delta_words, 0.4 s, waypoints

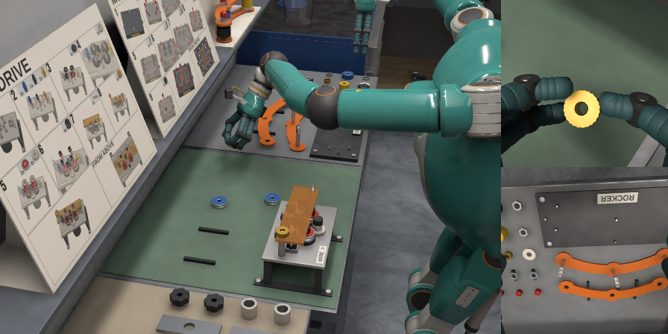R 313 666 1794, 0 100 0, -22 0 -98, 126, tips 0 -75 146, 12 74 147, -12 74 147. L -58 848 1523, -51 80 -32, -32 16 93, 19, tips 0 19 129, 12 -16 129, -12 -20 131. Base. Camera 919, 0 52 86, 100 0 0

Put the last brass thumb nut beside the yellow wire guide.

R right 0 cw 1 L right 54 up 43 near 41 tipnear 1 ccw 33 tipright 1 close 17t500496498i500503499m500508497 B500500500
